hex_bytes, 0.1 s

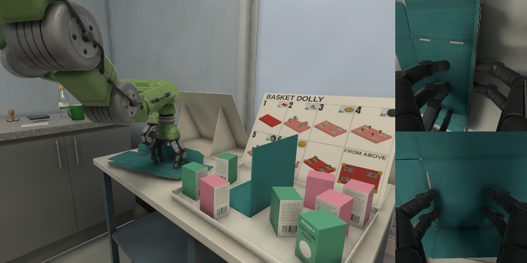R -114 304 808, 0 100 1, -87 -1 48, 72, tips 18 -44 146, 18 44 146, -18 44 146, -18 -44 146. L -186 280 914, -15 95 -28, 46 32 83, 32, tips 19 24 131, 18 -23 130, -18 -23 130, -18 25 131. Base. Camera 320, 0 23 97, 100 1 0

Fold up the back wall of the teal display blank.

8008008008008008006C28008008008008008008008008008008008008027C181D85C7FD800C358008008008008008008008008008007F47FB800800800
